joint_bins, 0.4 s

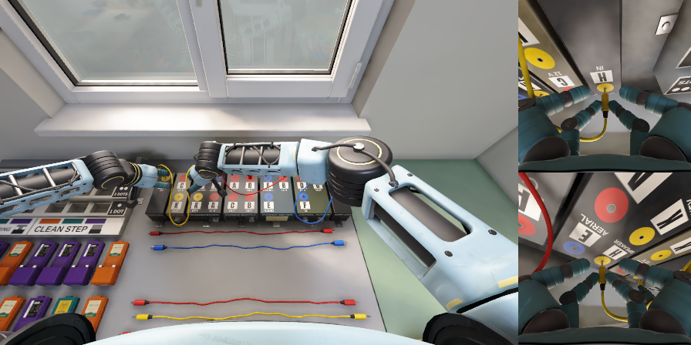R joints 78 -10 -105 63 63 -49 -46, 514 190 90, 37 35 -86, -67 74 1, 32, tips 19 -24 109, 19 24 109, -19 8 133, -19 -15 133. L joints 90 74 -117 111 54 -40 -45, 511 332 90, 51 -6 -86, 16 99 2, 32, tips 19 24 109, 19 -24 109, -19 -10 132, -19 13 132. Torso joints 723. Base. Head 0 53. Camera 128 3 635, 60 0 -80, 0 -100 0

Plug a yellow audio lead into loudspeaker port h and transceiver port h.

127 125 128 123 129 129 126 72 128 128 128 128 128 128 128 128 128 128 128 128 127 126 128 125 129 129 127 73 128 128 128 128 128 128 128 128 128 128 128 128 128 128 128 128 128 128
